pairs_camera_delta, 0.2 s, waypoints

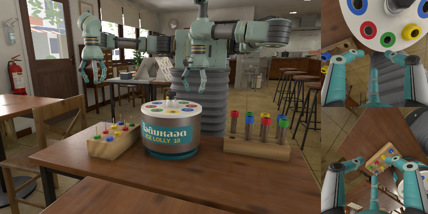R -298 -123 953, 1 97 25, 99 1 -11, 56, tips 0 -36 147, 31 18 147, -31 18 147. L 159 -80 925, 0 97 25, -98 -5 20, 56, tips 0 36 146, 31 -18 146, -31 -18 146. Base. Camera 1129, -1 -97 -25

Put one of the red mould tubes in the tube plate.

R: position x=+0 y=+0 z=+1 rotation rx=+0.5 ry=-0.1 rz=+0.2 grip=+1 thumb thumb_x=+0 thumb_y=+0 thumb_z=-1 index index_x=-1 index_y=-1 index_z=-1 middle middle_x=+1 middle_y=+0 middle_z=+0 | L: position x=+132 y=+20 z=-24 rotation rx=+0.4 ry=+6.5 rz=+1.0 grip=-1 thumb thumb_x=+0 thumb_y=+0 thumb_z=+0 index index_x=+0 index_y=+0 index_z=+0 middle middle_x=+0 middle_y=+1 middle_z=+0 | base forward=+1 left=+1 turn_left=-0.1
